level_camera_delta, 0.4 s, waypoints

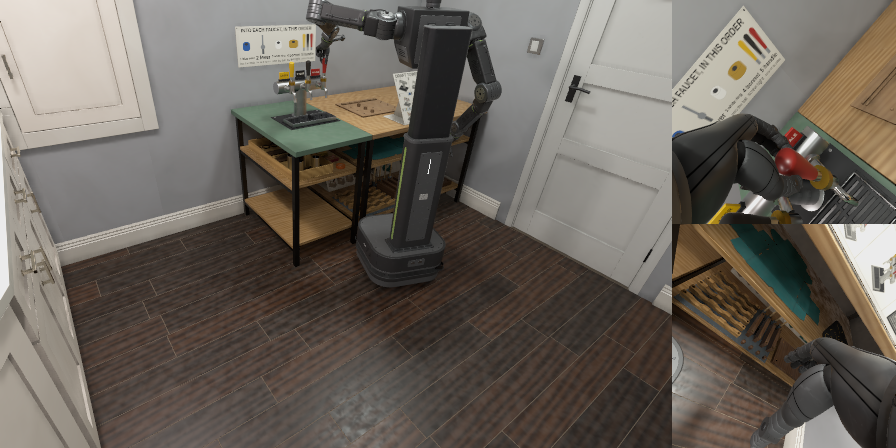R 684 855 2124, 20 98 -2, -41 10 91, 81, tips 13 -10 103, 18 89 104, 3 90 105, -11 90 102, -24 88 86. L -45 432 2336, 0 100 -2, 44 -2 -90, 24, tips 13 -20 105, 20 -58 105, 5 -55 105, -9 -34 55, -18 -33 50. Base. Camera 1515, 3 55 84, 100 -5 0

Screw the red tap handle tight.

R500500500t500500500i500500500m500500500r500500500l500500500 L498500502501599500481t502477493i498514496m500508496r500500497l501500497 B500500500
